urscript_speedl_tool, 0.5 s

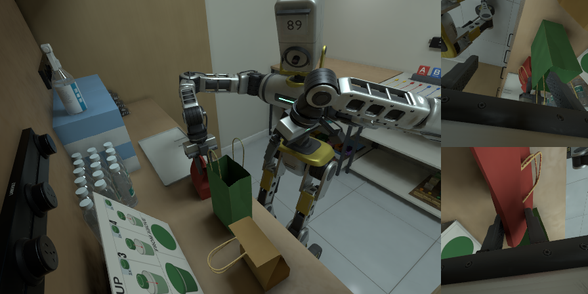R -104 543 639, 8 98 -16, 90 0 44, 32. L 143 375 503, -20 93 31, -83 0 -55, 110. Base. Camera 1574, -5 57 82, 100 9 0

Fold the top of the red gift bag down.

speedl(in_tool([0.001, -0.003, 0.011, 0.00, 0.00, 0.00]), a=5) # right
rq_move(225) # right
speedl(in_tool([0.000, 0.000, 0.000, 0.00, 0.00, 0.00]), a=5) # left
rq_move(0) # left
set_base([0.000, 0.000, 0.000])
